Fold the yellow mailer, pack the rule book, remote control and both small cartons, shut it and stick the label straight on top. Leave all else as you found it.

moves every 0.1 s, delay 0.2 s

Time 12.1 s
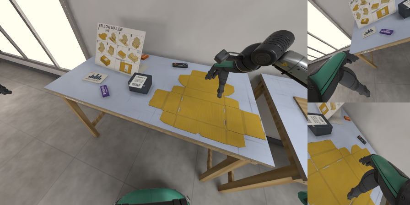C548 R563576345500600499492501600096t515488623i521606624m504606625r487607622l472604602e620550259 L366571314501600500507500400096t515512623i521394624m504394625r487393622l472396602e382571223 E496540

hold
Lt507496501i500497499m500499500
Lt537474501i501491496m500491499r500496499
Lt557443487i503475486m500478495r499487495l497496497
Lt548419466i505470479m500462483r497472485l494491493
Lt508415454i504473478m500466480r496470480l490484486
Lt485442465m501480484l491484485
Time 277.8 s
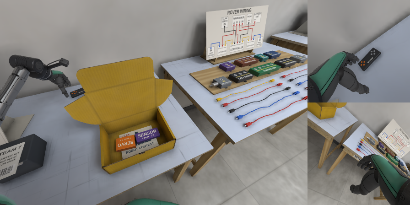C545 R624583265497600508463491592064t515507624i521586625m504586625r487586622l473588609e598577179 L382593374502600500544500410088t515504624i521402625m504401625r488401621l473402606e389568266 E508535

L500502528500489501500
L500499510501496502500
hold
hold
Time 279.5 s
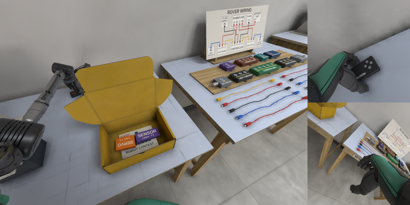C545 R624583265496600508463491592064t515507624i521586625m504586625r487586622l473588609e598577179 L383610391500600501563501422077t515499625i521408626m504405625r488408621l473411609e407567286 E508535

Lt500489500i500511500m500512500r500512500l499504498
Lt500489500i500512500m500512500r500512500l500507499
Lt500502500i500504500m500511500r500499500l500505500
Lt500483498i500507499m500501499r500502500l500501500
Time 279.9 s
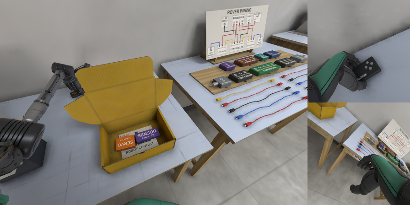C545 R624583265496600508463491592064t515507624i521586625m504586625r487586622l473588609e598577179 L383610391500600500563500422053t515489625i521421626m504421625r487422622l472422609e407567286 E508535

Lt501464492i500515497m500503498r500504499l500497500
Lt503450484i499522494m500507497r500506499
Lt503454485m500510497r501507499
Lt503453484i500528493m501515497l500504500
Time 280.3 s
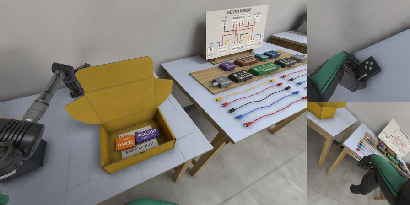C545 R624583265496600508463491592064t515507624i521586625m504586625r487586622l473588609e598577179 L383610391500600501563501422050t516487624i521422626m504422625r487423622l473424609e407567286 E508535

hold
Li500528493
L500500500
L500496500
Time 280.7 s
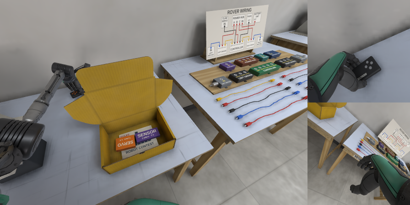C545 R624583265496600508463491592064t515507624i521586625m504586625r487586622l473588609e598577179 L383610391500600501563501422049t516486625i522422625m504422625r488423622l473427609e407567286 E508535

L499489500
L499476500
L500464499
L503455494500501500500
L506452487500503500500
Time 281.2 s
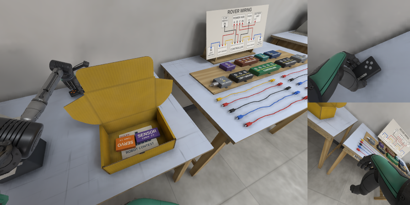C545 R624583265496600508463491592064t515507624i521586625m504586625r487586622l473588609e599577179 L383606390500600500563500422049t516487625i521422625m504422625r488423622l473427609e407566286 E508535

L507451483500505500500
L508451480499506499500e483492491
L510453476499507499500e482492489
L512457471499509500500
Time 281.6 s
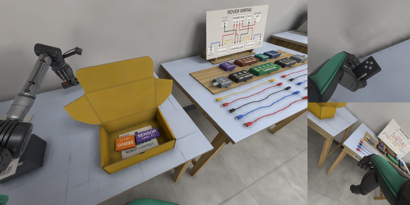C545 R624583265496600508463491592064t515507624i521586625m504586625r487586622l473588609e598577179 L385587386499600501560501420049t516487625i521422625m504422625r488423622l473427609e402563284 E508535

L515461467500510500500
L516463464500511499500
L516464462499511499500
L515467464499511500500
